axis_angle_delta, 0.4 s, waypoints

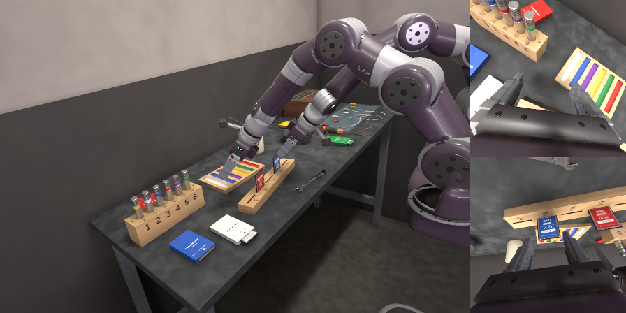R 548 55 118, 60 14 -79, -22 98 0, 59. L 620 268 126, 53 27 -80, 45 -89 0, 94. Base. Camera 4 809 531, 67 -62 -41, -72 -69 -12

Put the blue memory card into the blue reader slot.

right position: 2.3 0.6 -2.9; rotation: 0.22 -0.70 0.68 0.7
left position: 0.1 0.0 -0.1; rotation: -0.98 0.22 -0.04 0.1
base: 0.0 0.0 0.0
